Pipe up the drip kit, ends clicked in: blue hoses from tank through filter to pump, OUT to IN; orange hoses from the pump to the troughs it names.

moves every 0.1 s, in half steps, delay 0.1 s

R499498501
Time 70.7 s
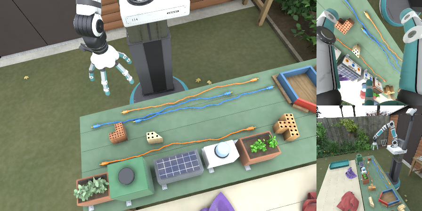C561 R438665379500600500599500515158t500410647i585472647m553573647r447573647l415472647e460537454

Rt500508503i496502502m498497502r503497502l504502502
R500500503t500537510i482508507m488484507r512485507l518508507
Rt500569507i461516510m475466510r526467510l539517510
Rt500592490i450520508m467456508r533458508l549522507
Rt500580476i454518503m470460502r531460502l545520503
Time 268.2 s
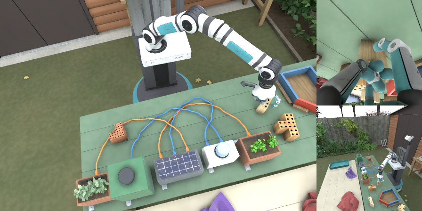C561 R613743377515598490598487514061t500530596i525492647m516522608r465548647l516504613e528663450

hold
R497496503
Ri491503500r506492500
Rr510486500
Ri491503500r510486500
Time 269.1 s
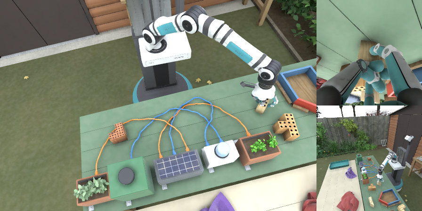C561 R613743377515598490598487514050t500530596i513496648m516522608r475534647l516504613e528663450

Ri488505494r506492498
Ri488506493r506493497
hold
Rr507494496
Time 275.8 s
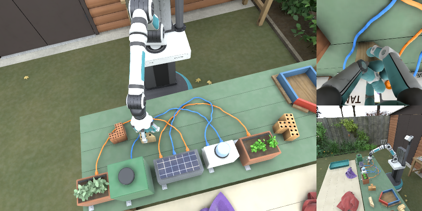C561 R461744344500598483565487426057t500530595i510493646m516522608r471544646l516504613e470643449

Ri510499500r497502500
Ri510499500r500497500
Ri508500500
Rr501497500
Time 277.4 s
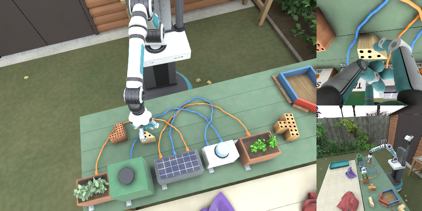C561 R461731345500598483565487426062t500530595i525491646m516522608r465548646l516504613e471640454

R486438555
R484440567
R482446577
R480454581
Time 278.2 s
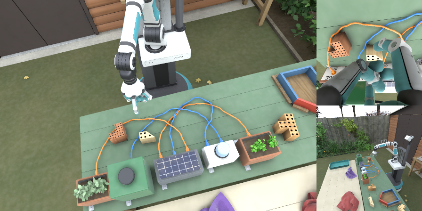C561 R454711373500598482565486426062t500530596i525491646m516522608r465548646l516504613e473630483

R494490522
hold
hold
hold
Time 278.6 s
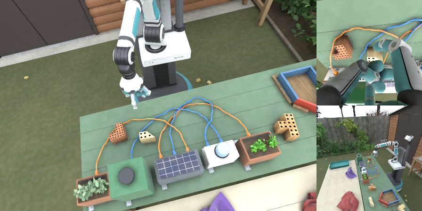C561 R454710376500598482565487426062t500530595i525491646m516522608r465548646l516504613e473630485

hold
hold
hold
hold
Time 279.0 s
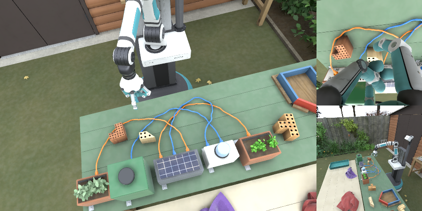C561 R454710376500598482565487426062t500530596i525491646m516522608r465548646l516504613e473630485

hold
hold
hold
hold
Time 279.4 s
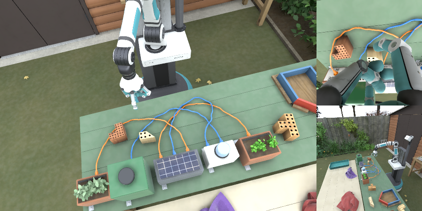C561 R454710376500598482565487426062t500530595i525491646m516522608r465548646l516504613e473630485

done
